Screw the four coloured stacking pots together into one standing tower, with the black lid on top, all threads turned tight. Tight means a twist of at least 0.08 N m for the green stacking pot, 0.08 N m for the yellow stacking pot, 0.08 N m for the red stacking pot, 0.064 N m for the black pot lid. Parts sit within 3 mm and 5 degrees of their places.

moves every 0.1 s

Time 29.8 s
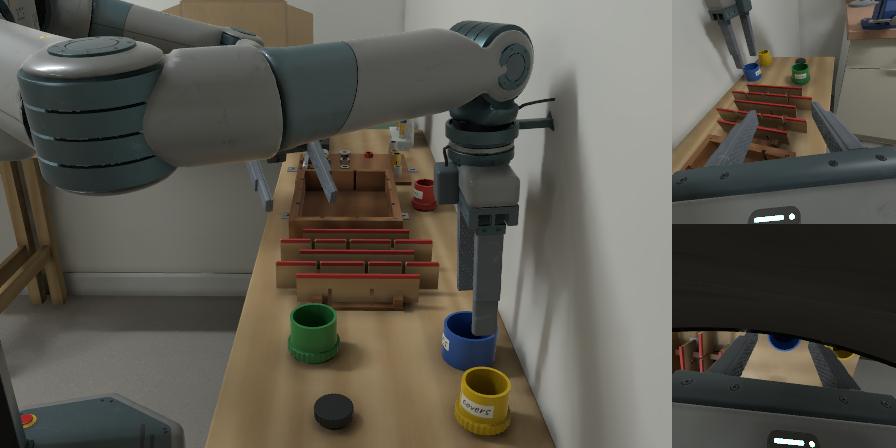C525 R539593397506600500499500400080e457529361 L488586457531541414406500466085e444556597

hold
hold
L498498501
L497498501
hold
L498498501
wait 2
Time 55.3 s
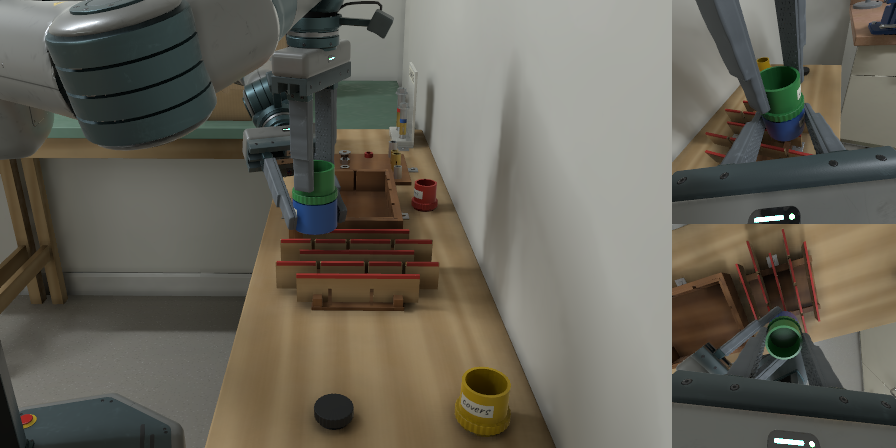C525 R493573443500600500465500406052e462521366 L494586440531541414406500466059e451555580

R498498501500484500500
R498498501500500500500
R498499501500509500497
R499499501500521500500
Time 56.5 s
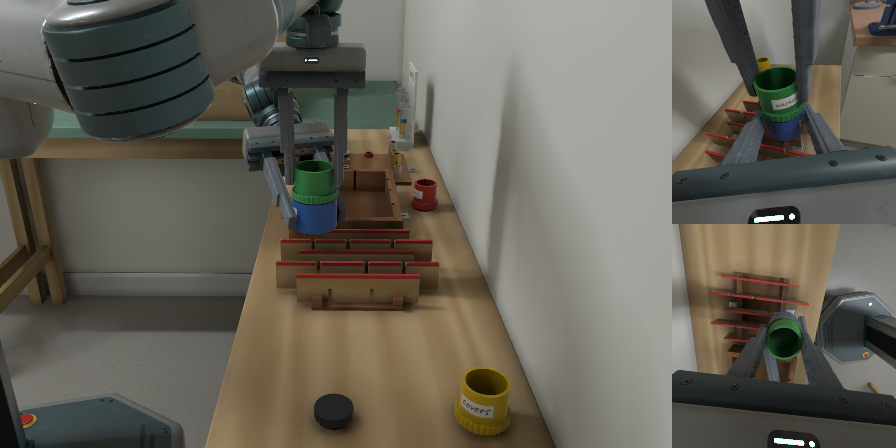C525 R493573443500600500401500514052e462520365 L494586440531541414406499466059e451555580

R499499501500576500500e500497500
R499499501500576500500
R499499501500576500500
R499499501500576500500e500497500
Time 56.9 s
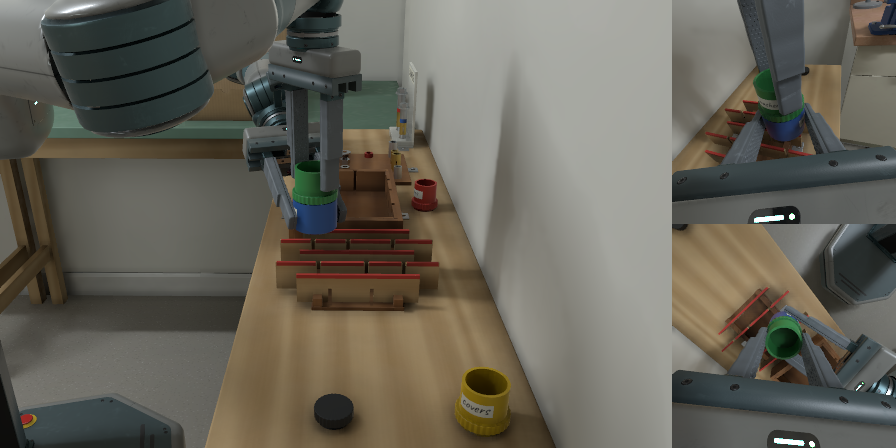C525 R493573443500600500444500583052e461519365 L494586440531541414406499466059e451555580

R499499501500576500500
R499499501501576500500
R499499501501576500500e499495500
R499499501501575500500
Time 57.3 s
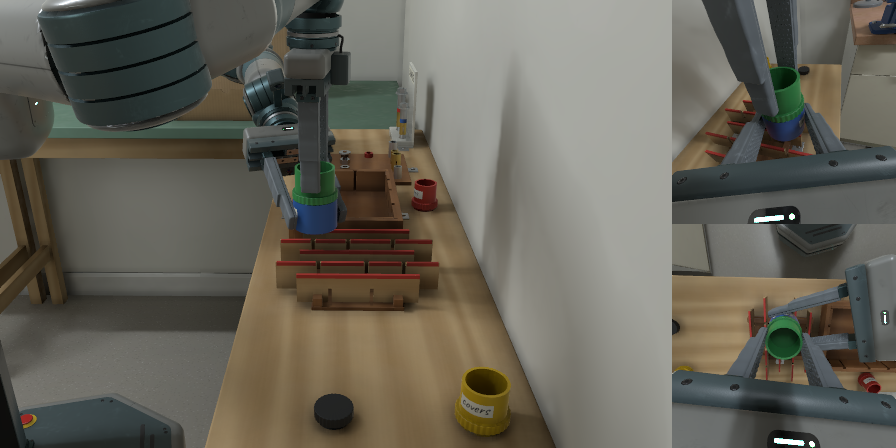C525 R493573443500600500523500597052e461518365 L494586440531542414406500466059e451555579

R499499501500575500500
R499499501500576500500
R499499501500575500500
R499499501500567499500
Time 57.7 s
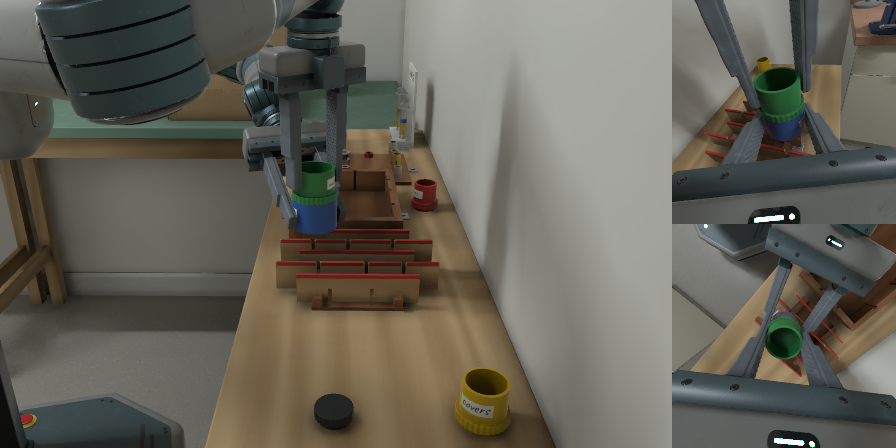C525 R493573443500600500587501549052e461517365 L494586440531541414406500466059e451555579

R499499501500556499500e499496499
R499499501501538499500
hold
R499499501500509500506
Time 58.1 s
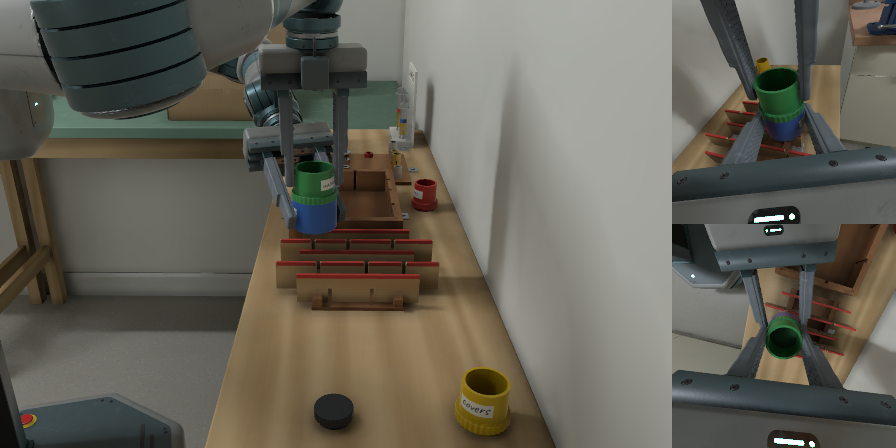C525 R493573443500600500599500511052e461516365 L494586440530541414406500466059e451554580

hold
hold
hold
hold
hold
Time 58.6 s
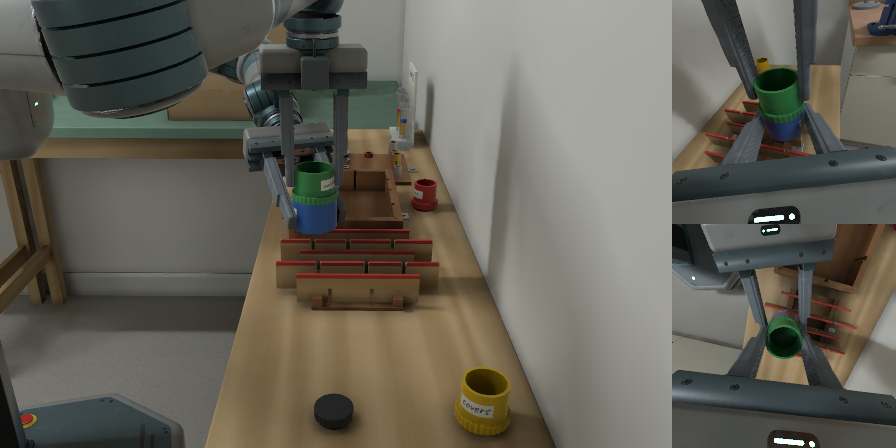C525 R493574443500600500600500509052e461515365 L494586440530541414406499466059e451555580

R499498501500501500515
R499496501
R499492501500500500500
R499487500500496500500
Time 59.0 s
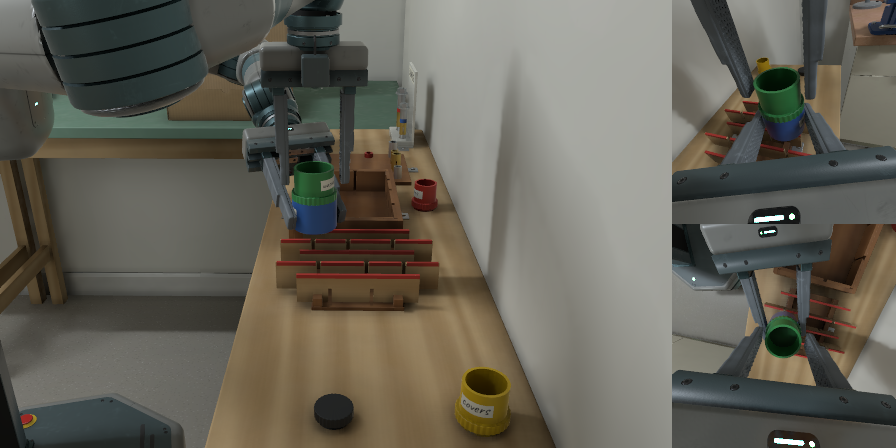C525 R493572443500600500600500509067e461515365 L494586439531541414406500466059e451555580

R502478495500485500500
R505473490500472500500
R510478481501457499500
R514489474501447500500
